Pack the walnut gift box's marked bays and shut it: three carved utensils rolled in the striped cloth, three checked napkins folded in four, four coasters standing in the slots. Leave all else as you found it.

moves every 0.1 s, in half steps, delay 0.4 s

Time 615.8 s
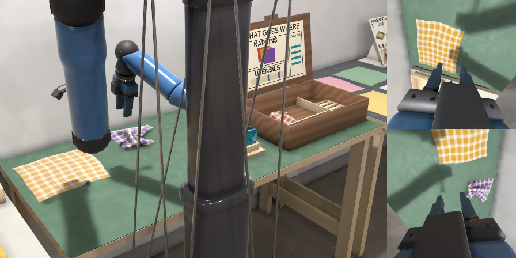C526 R443662627486597520444476579041e513634573 L411662605486597520556524420044e437633521

R500550500e503542497 L500550500e501542496
R501544498e503540499 L500544500e501540498
R501538498e500540500 L500538500e500540500
R500538500e500540500 L500538500e500540500
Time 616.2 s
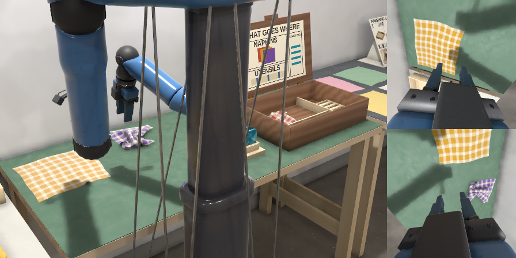C526 R443668627486597520444475579041e513639573 L411668605486597520556524420044e437638520

R500538500e500540500 L500536500e500540500
R500540500e500540500 L500538500e500540500
R500540500e500540500 L500540500e500540500
R500538500e500540500 L500540500e500540500
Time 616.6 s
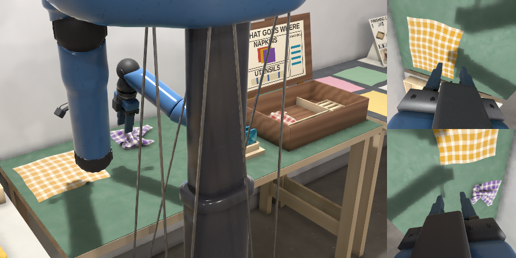C526 R443678627486597520444476579041e513648573 L411678605486597520556524420044e437648520

R500538500e500540500 L500538500e500540500
R500532500e497540501 L500532500e499540502
R500520500e497532503 L500520500e499532504
hold
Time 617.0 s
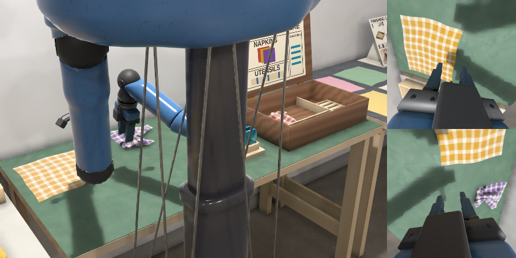C526 R443687627486597520444476579041e513657573 L411687605486597520556524420044e437657520

hold
hold
hold
hold
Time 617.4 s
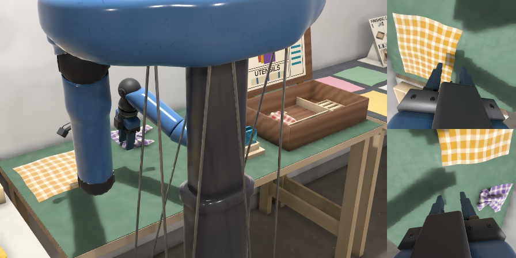C526 R443694627486597520444476579041e513665573 L411694605486597520556524421044e437665521

R500502500 L501502498
R500512500e500514500 L500514500e500514500
R503530499e500532500 L500530500e500532500
R503544499e503542499 L500542500e500542500
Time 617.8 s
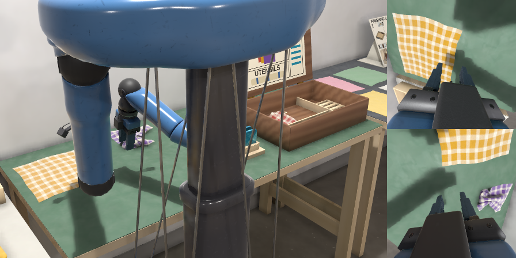C526 R443694627486597520444476579041e513665573 L411694605486597520556524421044e437665521

R500550500e503542499 L500550500e501542498
R500548500e503540499 L500548500e501542496
R500544500e500540500 L500544500e501540498
R500538500e500540500 L500538500e500540500
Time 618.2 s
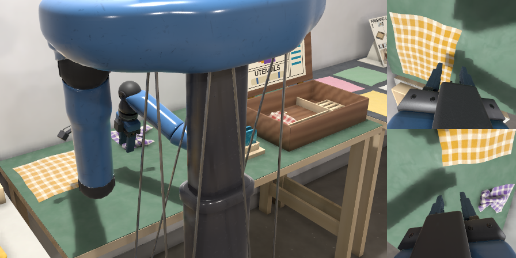C526 R443698627486597520444476579041e513669573 L411698605486597520556524420044e437668520

R500526500e497540503 L500526500e499540504
R500510500
hold
hold
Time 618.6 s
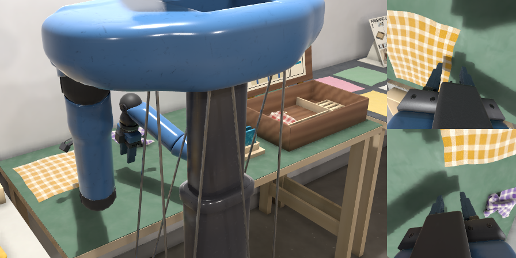C526 R443708627486597520444476579041e513678573 L411708605486597520556524420044e437677520

L503502499
hold
R498500499 L498502499
R493500502 L491500501
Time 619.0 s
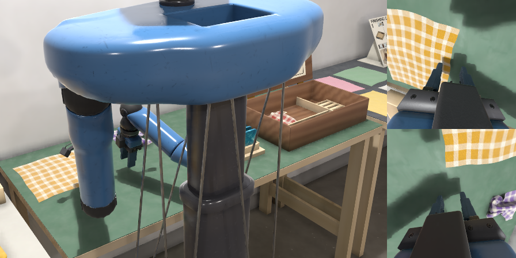C526 R443711627486597520444476579041e513683573 L411711605486597520556524421044e437682521

R484500505498500499500 L484500504498500499500
R470500508495500496500 L473500506495500496500
R459500510495500496500 L459500510495500496500
R447500515493500496500 L446500513495500496500
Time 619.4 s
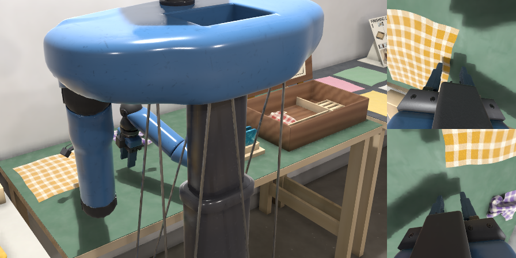C526 R443712627486597520444476579041e513683573 L411712605486597520556524420044e437682521

R440502517494500494500 L441500515493500496500
R440500517494500494500 L441500515491500495500
R441498515493500496500 L441500513491500495500
R441498515493500496500 L441500513494498494500
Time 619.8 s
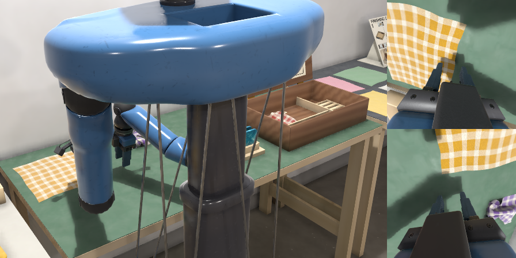C526 R437712628488598517444479580041e507681577 L405712606488598517556521420044e435681525

R440500517493498496500 L441500513494498494500
R440500517491500495500 L439500515493500496500
R440502517493500496500 L441502515493500496500
R445508516493500496500 L445508515493500496500
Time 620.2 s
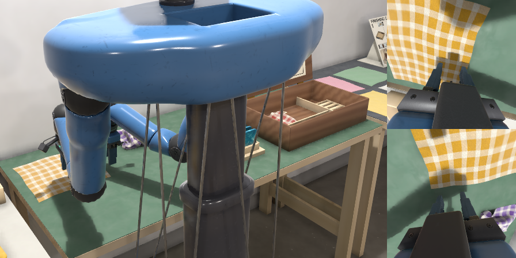C526 R423712632492599512443486581041e493674584 L392712610492599511557513419044e427677533

R447516515493500496503 L449516516493500496500
R454522515494500498500 L456522514495500496500
R464524514496500499500 L465522512496500499500
R476518509496500499500 L476516509498500499500
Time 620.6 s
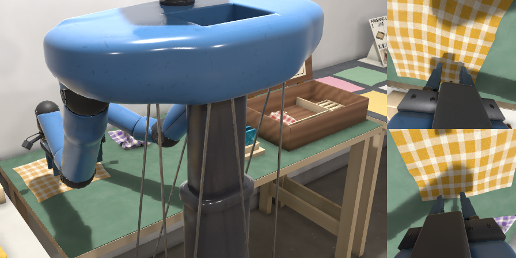C526 R410712636497600506442493581041e480664592 L379712613497600505558506419044e419670542

R486508504 L486510504498500499500
R496504501500500500500
L500500500
hold
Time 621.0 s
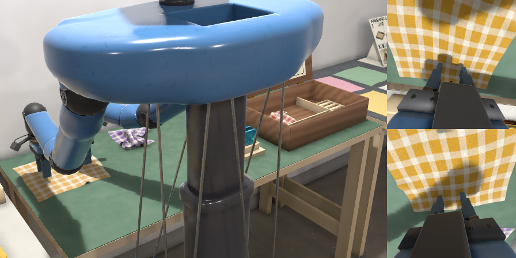C526 R400717640500600501442499582041e468650598 L369717616500600501558501418044e411663548

hold
hold
hold
R500500500 L500500500
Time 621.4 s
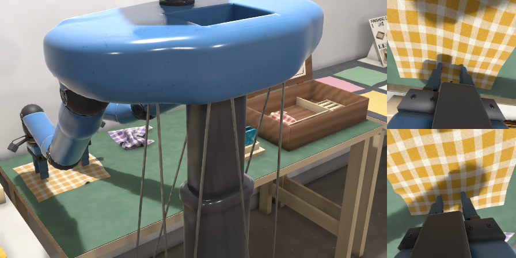C526 R398718640500600500442500582044e465645600 L367719617500600500558500418044e410661550

R499502502 L499502502
R499506504 L498506506
R499510504 L496510505
R499512504 L497512503
R499512502 L499512502
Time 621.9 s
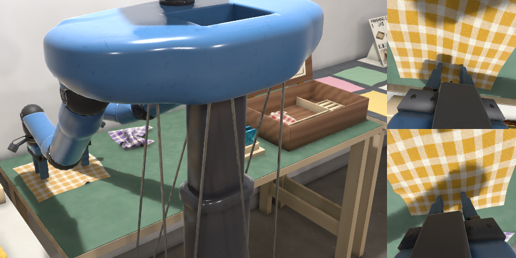C526 R398719640500600500442500582044e465645600 L367719617500600500558500418044e410661550

R500508500 L500508500
R500504500 L501506498
R500502500500500500497
hold
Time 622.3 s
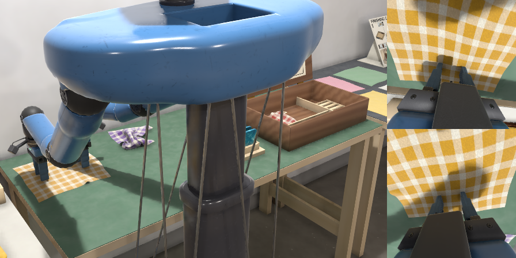C526 R398721641500600500442500582044e464642601 L366721618500600500558500418044e409660551

hold
R501502498500500500496
hold
R501502498500500500503
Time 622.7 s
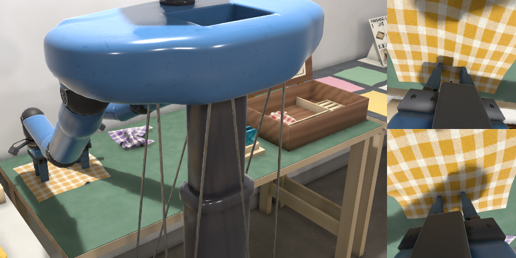C526 R398722641500600500442500582044e463641602 L366722618500600500558500418044e409660551

hold
hold
R503502499500500500497 L500500500500500500495
L503500499
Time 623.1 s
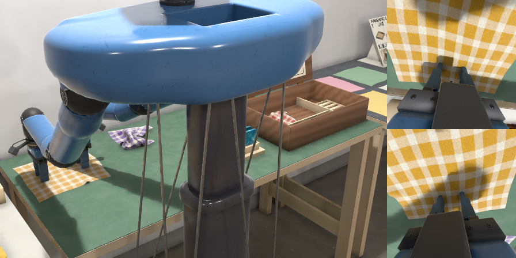C526 R398722641500600500442500582040e463641601 L366722618500600500558500418044e409660551

R503502497 L503500499500500500494
L503500499
R501502496500500500494 L501500496500500500494
R503502497
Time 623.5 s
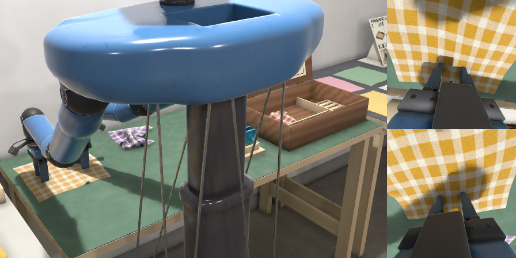C526 R398722641500600500442500582043e464642601 L366722618500600500558500418044e409660551

R503502497500500500494 L501500498500500500494
L503500499
R501502496500500500494 L503500499500500500494
L501500498
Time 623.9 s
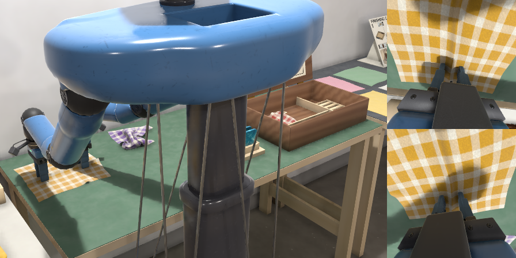C526 R398722641500600500442500582033e465643601 L367722617500600500558500418032e410661550

R503502497500500500494 L501500498500500500494
R503502497 L503500497
R503502497500500500495 L503500497500500500495
R504502495 L503500497
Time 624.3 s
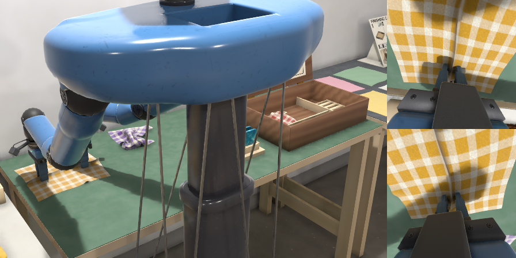C526 R398722640500600500442500582021e465645600 L367722617500600500558500418020e410661550

R503502497498500499497 L501502496500500500497
hold
R500502500500500500497 L501500498500500500497
hold
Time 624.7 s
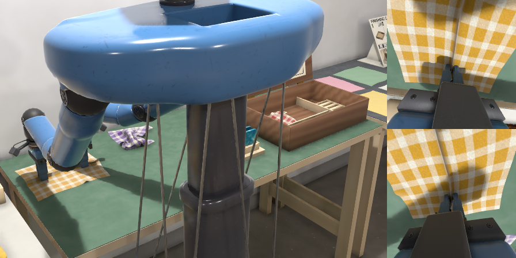C526 R399722639500600500442500582010e466646599 L368722616500600500558500418008e410662549

hold
L499500502500500500504
hold
R500502500500500500504
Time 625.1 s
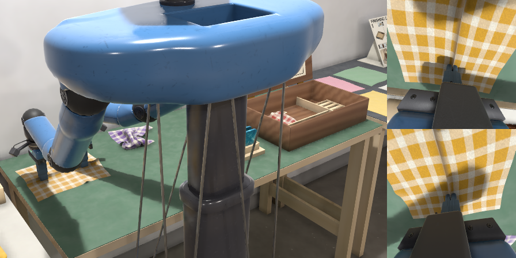C526 R399722639500600500442500582002e466647599 L368722616500600500558500418002e411663549

hold
hold
hold
hold
hold
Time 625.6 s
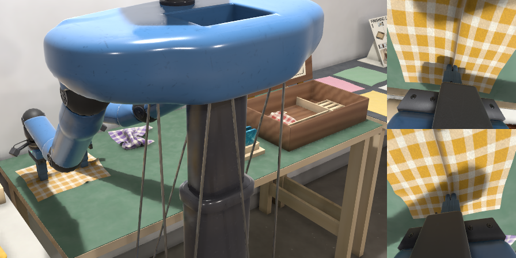C526 R399722639500600500442500582002e466647599 L368722616500600500558500418002e411663549

R501498498 L500496500
R501492498 L500490500
R501480498502500501500 L501480498
R503470499 L501472498502500501500
R503464499501500503500 L501464498503500503500
R504460499503500503500 L501458498
R505458497504500501500 L503458497502500501500
R505458497504500501500 L503460497503500503500
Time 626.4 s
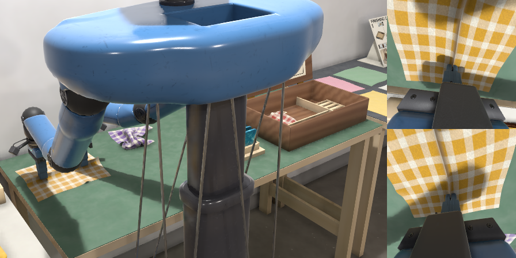C526 R399720639500600500442500582002e467649598 L368720616500600500558500418002e411663548

R504460499505500504500 L505460497505500504500
R506460500507500504500 L505458497507500504500
R509460499507500504500 L505458497507500504500
R509458497507500504500 L508460496506500506500
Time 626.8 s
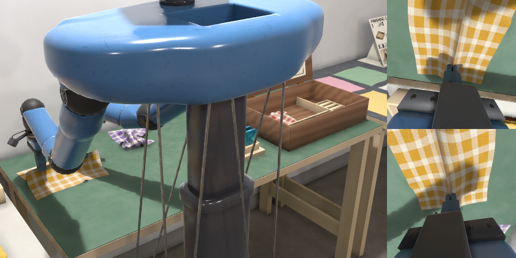C526 R400711638498600503442497582002e470653596 L368711616498600502558503418002e411664547

R511462497507500504500 L509462497506500506500
R513464500507500504500 L511464497507500504500
R517466499507500504500 L517466499507500504500
R523470499509500505500 L521470498506500506500
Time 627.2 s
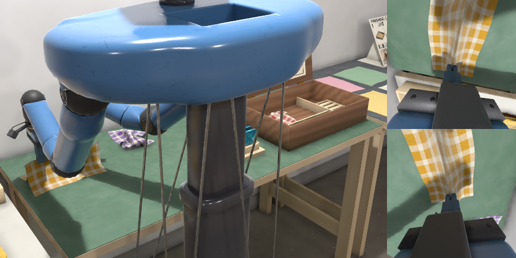C526 R401702638494600507443491581002e473657594 L369702615495600508557509419002e413666546

R530474499509500505500 L528474498508500507500
R532478499509500505500 L532478499508500507500
R535484500509500505500 L534482498508500507500
R537488501506500506500 L536486499507500504500
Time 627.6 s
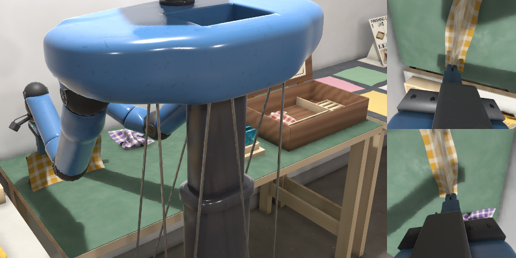C526 R404694638491599513443484581002e476660592 L372694615491599513557516419002e415668544

R538492499505500504500 L538492499505500504500
R539494497506500502500 L538496499503500503500
R536498499504500501500 L535498496503500503500
R530500499502500501500 L530500497
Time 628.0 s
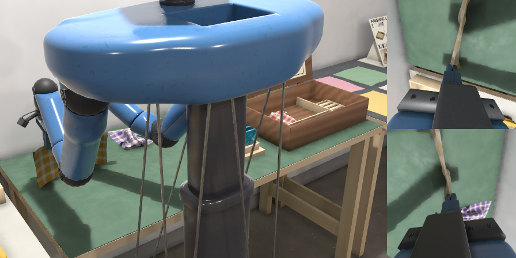C526 R411689637486597520444476579002e481666589 L379689614486597520556524421002e420671541

R521502498502500501500 L521502498502500501500
R515502498 L513502498
hold
hold
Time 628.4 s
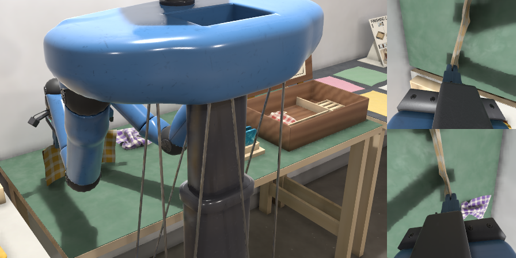C526 R419688637484596523444472578002e488671587 L387688614484596523555528421002e424674539

L500498500
hold
hold
hold
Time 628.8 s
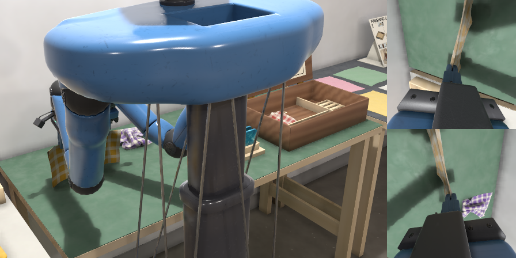C526 R422688637483596524444471578002e491672586 L390688614484596524555529422002e426675537

hold
hold
hold
hold
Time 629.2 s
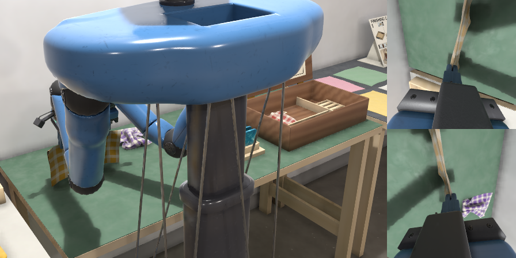C526 R422688637483596524444471578002e490672586 L390688614484596524555529422002e426675538

hold
hold
L500500500
R503502499 L501504498
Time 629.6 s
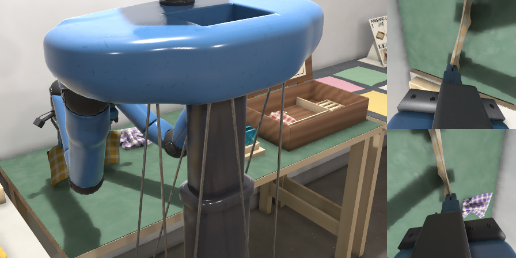C526 R422688637483596524444471578002e490672586 L390688614484596524555529422002e426675538

R503508497502500501500 L501508496
R507514492 L505514491501498503500
R510518488503500503500 L509518486503498503500
R514520483505500504500 L512522483505500504500
R517522478505500504500 L515522478505500504500
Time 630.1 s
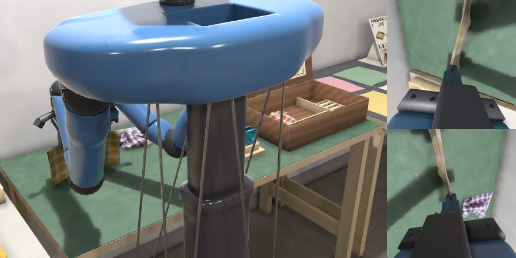C526 R422689637483596524444471578002e491672586 L390689614484596524555529422002e426675537

R518522476505500504500 L518520476505500506500
R518520476507500504500 L518520476506500506500
R518518476507500504500 L518520476507500504500
R518520476507500504500 L516520476507500504500
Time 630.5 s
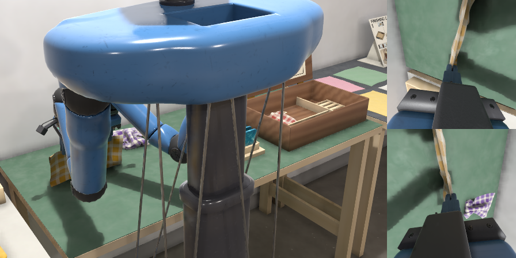C526 R425693633481595526445468577002e495675583 L392693611482595526555532423002e429677532

R515522478506500506500 L516520476506500506500
R515522478508500507500 L515522478508500507500
R517522478509500505500 L515524478508500507500
R517524478509500505500 L515522478509500505500
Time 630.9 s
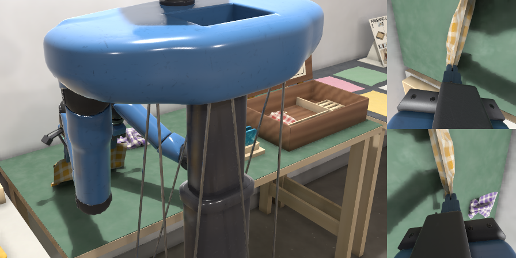C526 R428698628478593531446462575002e502680576 L396698605478593531554538425002e433681523

R517522480508500507500 L515522478509500505500
R517522478508500507500 L515524478508500507500
R517522478508500507500 L515524478508500507500
R515524479508502507500 L515522478508500507500
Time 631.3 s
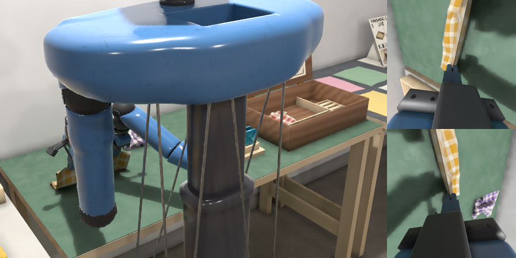C526 R432703623474590536448455573002e511683570 L400703600474589536552545427002e438684512

R515524479511500505500 L515524478510500507500
R517524480511500505500 L515524479510500507500
R517524478510500507500 L515522479510500507500
R515522478510500507500 L515522478510500507500
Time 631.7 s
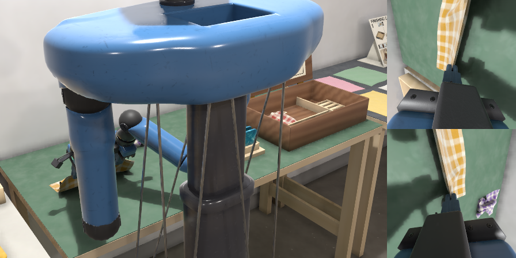C526 R435708618470586542451448570002e521685565 L403708595470586542550552430002e442685500

R517522478510500507500 L517522478510500507500
R517520478510500507500 L515520478510500507500
R514518481510500507500 L515518479510500507500
R512516483508500507500 L512516483510500507500
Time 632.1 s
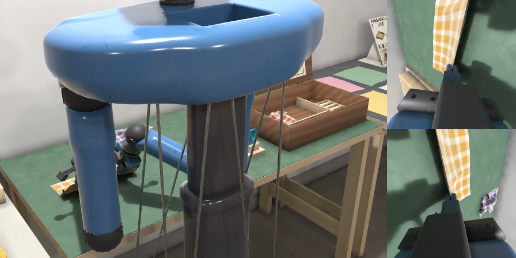C526 R439713613466580549453440565002e531686561 L407713591466580549547560435002e445685488

R510510488506500506500 L508510488506500506500
R506506494 L504506493503500503500
R503504497502500501500 L503504497
hold
